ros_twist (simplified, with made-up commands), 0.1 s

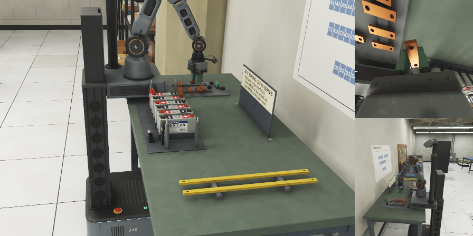R 351 -78 112, 0 1 -100, 45 -89 -1, 21. Base. Camera -141 -1825 739, 20 88 -42, 98 -21 4

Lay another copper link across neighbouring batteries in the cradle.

twist: {linear: {x: -0.090, y: -0.195, z: 0.059}, angular: {x: -0.01, y: 0.03, z: -1.26}}
gripper: {position: 0.000}
cmd_vel: {linear: {x: 0.000, y: 0.000}, angular: {z: 0.00}}
